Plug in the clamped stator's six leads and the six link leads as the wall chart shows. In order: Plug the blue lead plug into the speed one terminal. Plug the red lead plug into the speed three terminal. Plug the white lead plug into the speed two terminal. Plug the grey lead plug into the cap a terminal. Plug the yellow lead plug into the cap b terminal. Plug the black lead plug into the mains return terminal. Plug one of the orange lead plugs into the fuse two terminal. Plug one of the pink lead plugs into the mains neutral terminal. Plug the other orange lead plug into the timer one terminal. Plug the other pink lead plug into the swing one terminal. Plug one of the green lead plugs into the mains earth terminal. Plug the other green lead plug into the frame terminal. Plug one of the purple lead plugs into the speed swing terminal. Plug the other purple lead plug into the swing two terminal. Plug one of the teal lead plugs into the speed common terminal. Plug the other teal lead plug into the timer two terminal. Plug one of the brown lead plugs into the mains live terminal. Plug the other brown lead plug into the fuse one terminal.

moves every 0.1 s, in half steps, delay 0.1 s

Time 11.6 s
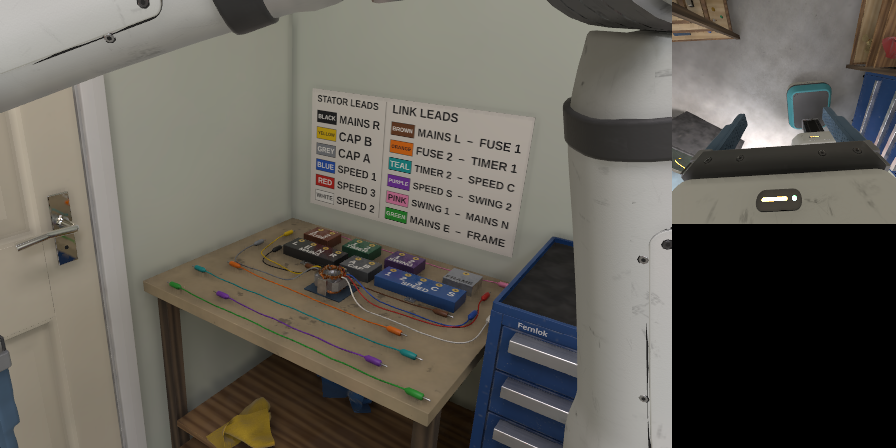C521 R443567310499600500554501584110e533486308

hold
R501500510500502500500
R502500524500506500500
R504500550500514500500
R508500579500522500500
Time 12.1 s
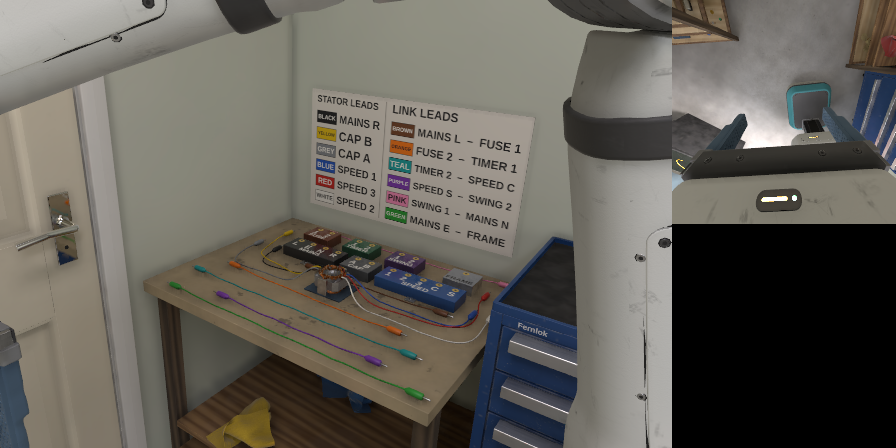C521 R443567313499600500557501582110e533486308

R514500597500526500500
R519500606500528500500
R525498606500528500500
R530500605502528500500
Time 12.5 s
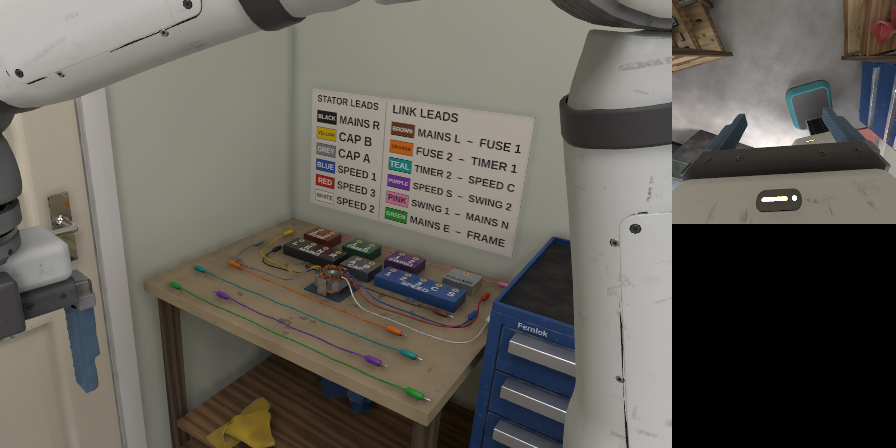C521 R446567331499600499570501572110e534486312

R536500603502528500500
R542500602502528500500
R548498598502528498500
R552500597502528498500
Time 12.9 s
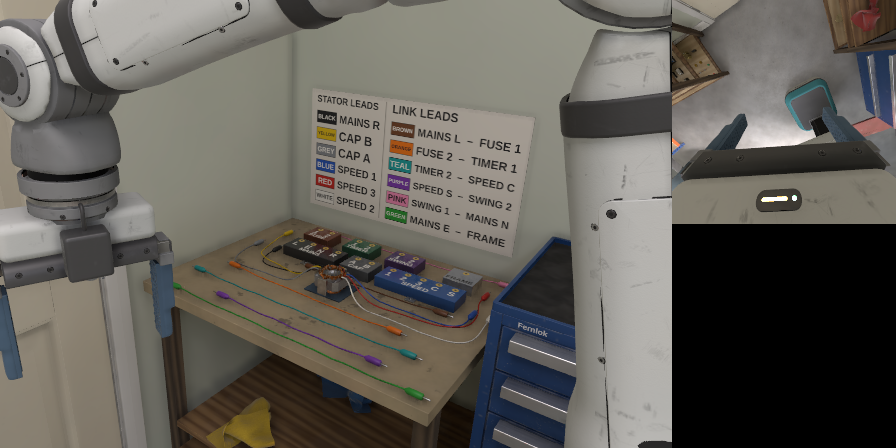C521 R454567356499600500585501553110e535486315

R557500593500530500500
R563500589500530500500
R567498586502528500500
R572500582502528498500
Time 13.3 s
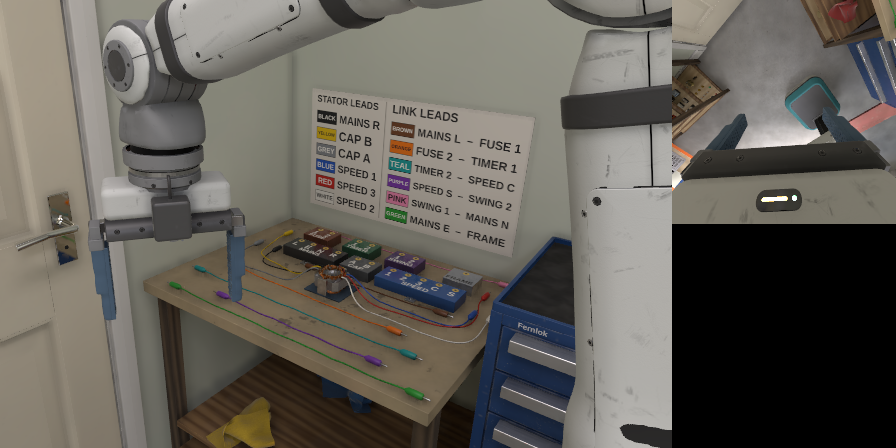C521 R467567376499600500594501534110e537486319

R576500578500528498500
R580500577500528500500
R584500571502528500500
R587500565502530498500
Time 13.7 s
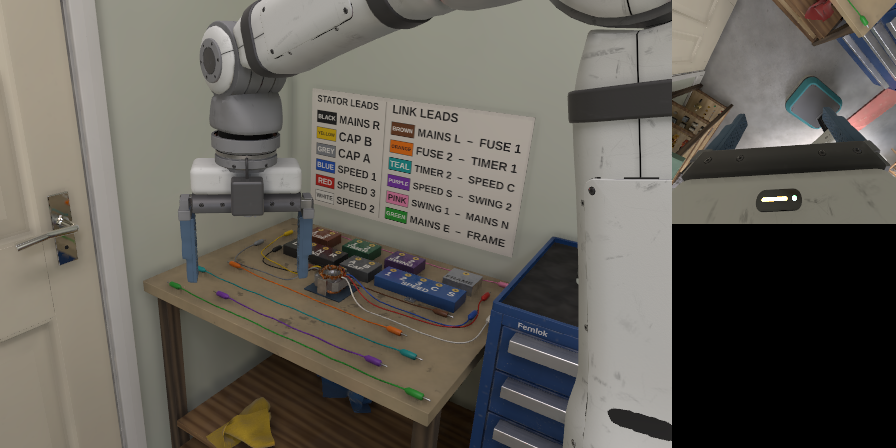C521 R481567391499600500599501516110e540486322

R589498560500530498500
R594500556500528498500
R598500550502528498500
R599500546502528498500
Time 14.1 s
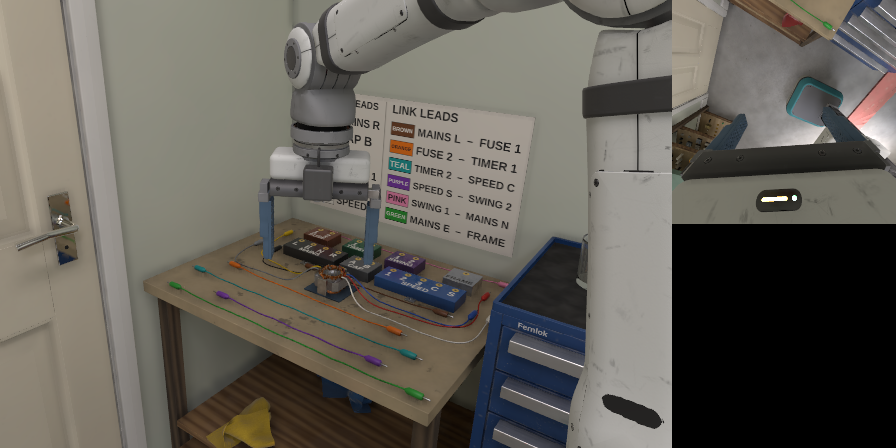C521 R503567405499600500600501492110e543486325

R599498540500528500500
R598500534500526500500
R580500525500522498500
R555500515500516498500
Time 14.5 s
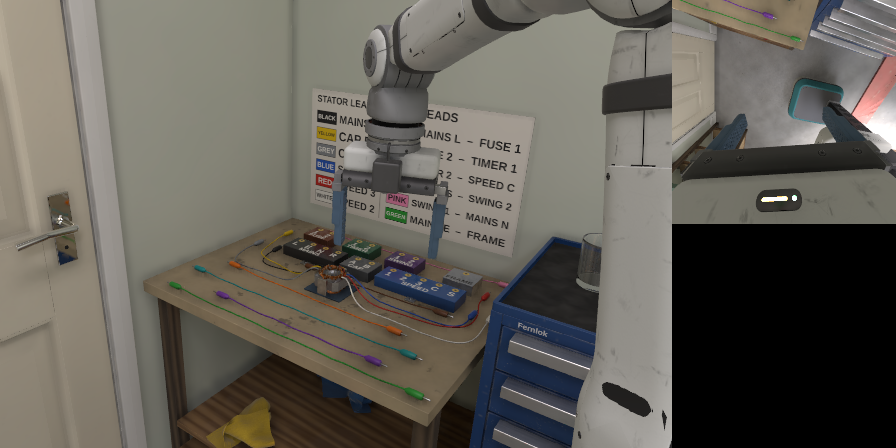C521 R524567413499600500596501472110e547486326

R530500506
hold
hold
hold
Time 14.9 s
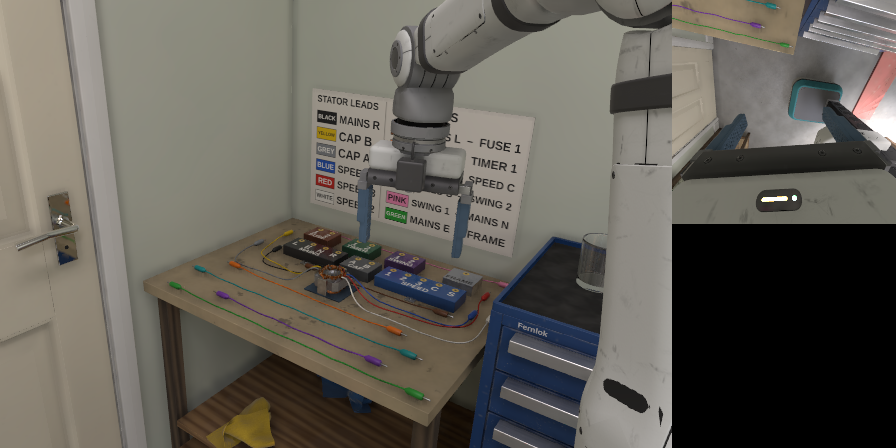C521 R530567414499600500594501467110e549486327

hold
E510502
E535507
R500500500500502500500 E569514
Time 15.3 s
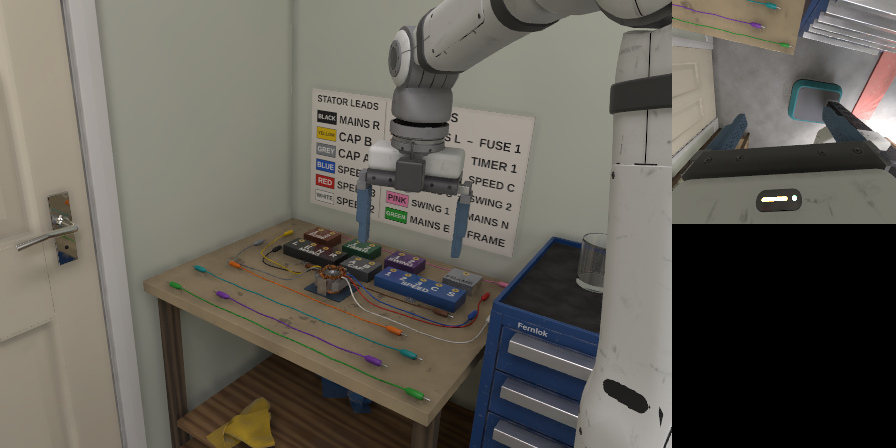C521 R530567414499600500595501467110e548486327

E600521
E619525
E620525
E603521
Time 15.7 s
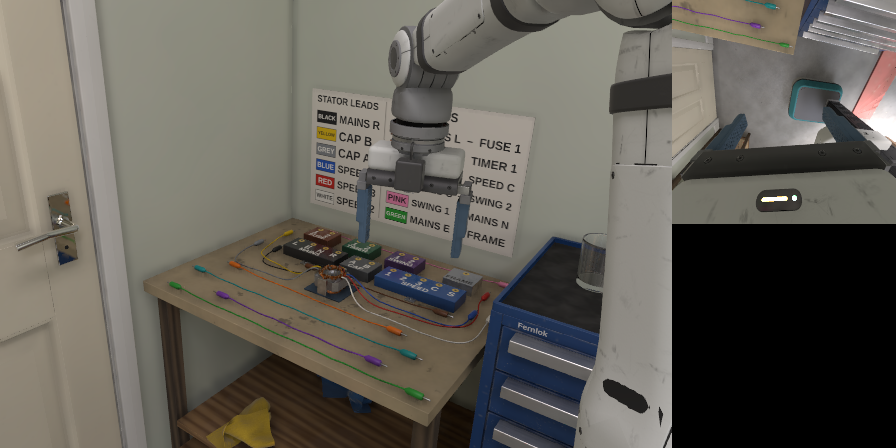C521 R530567414500600500594501467110e548486327

E570514
hold
hold
hold
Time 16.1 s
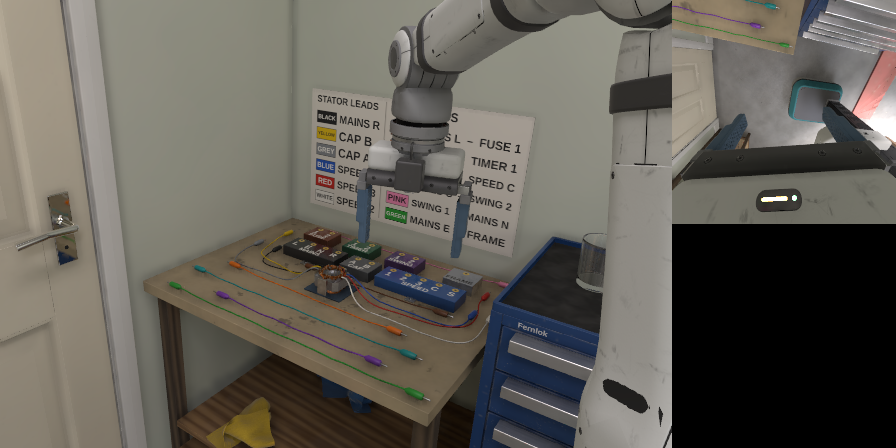C521 R530567414500600500594501467110e548486327

hold
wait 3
R500494500
R500480500e500482500
R500464500e500464500
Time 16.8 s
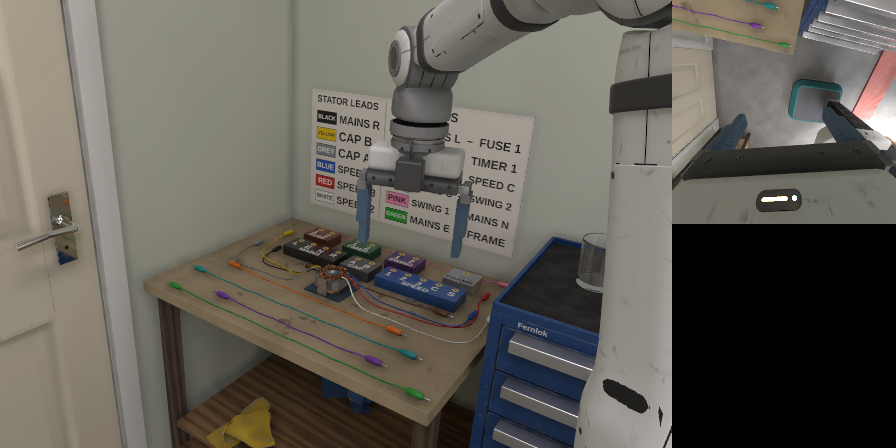C521 R530567414500600500594501467110e548486327

R500452500e500454497
R500448500e500456497
R500450500e500458497
R500456500e500458500
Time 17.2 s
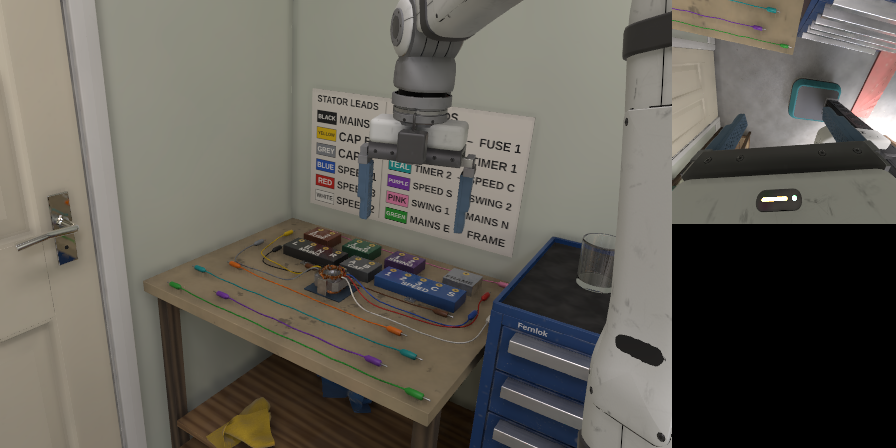C521 R530559414499600500594501467110e549477326

R500460500e500458500
R500460500e500458500
R500466500e499458501
R501480501e500466503
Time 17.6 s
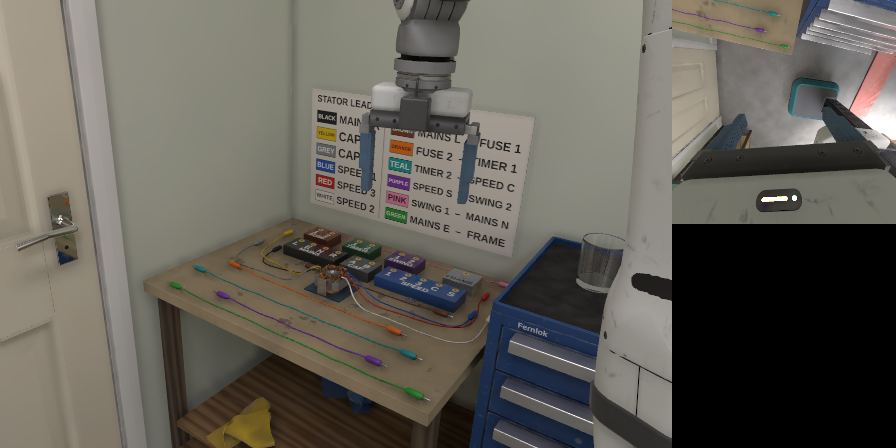C521 R529548414500600500594501467110e549468326

hold
R500500500
hold
hold
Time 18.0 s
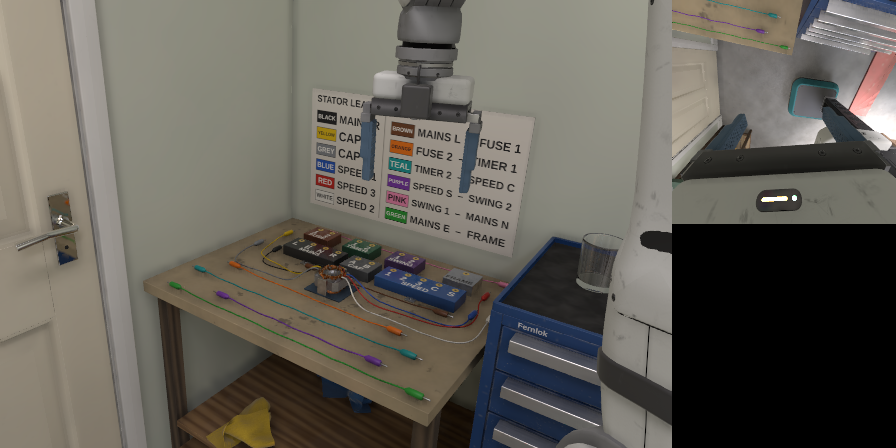C521 R530546415499600500594501467110e548464327

hold
B501500500
B505500501
B510500503
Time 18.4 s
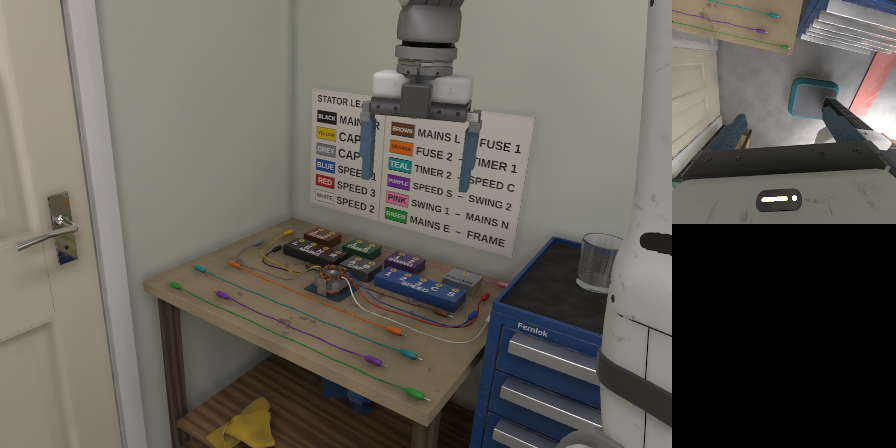C521 R529546415499600501594501467110e548464327

B514500505
B519500507
B524500510
B528500513
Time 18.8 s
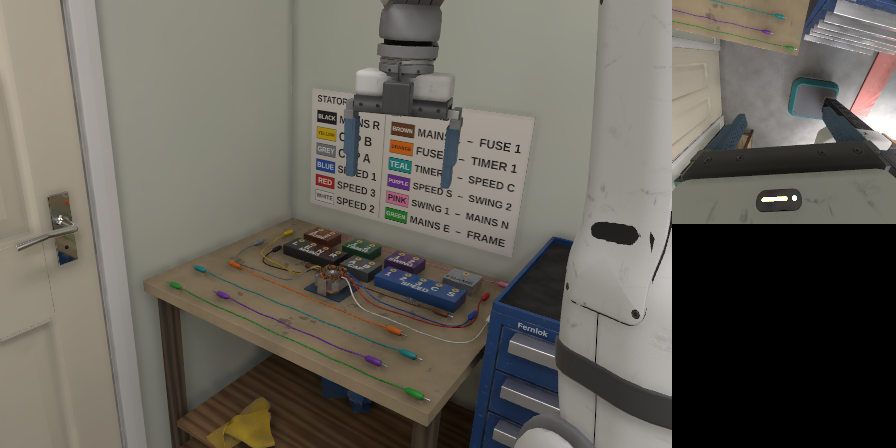C521 R523546418499600501594501467110e543464330

B532500515
B536501516
B540501518
B543501519
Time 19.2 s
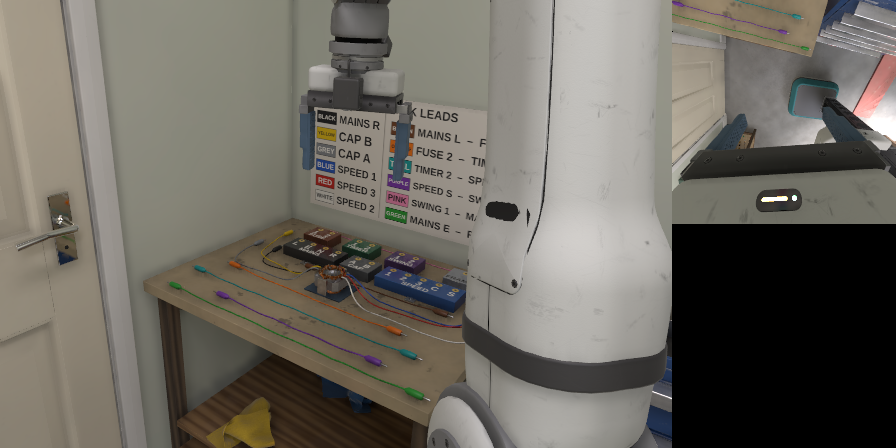C521 R508546425499600500595501469110e531464337

B546501519
B549502520
R497500500 B551502521
B553502521
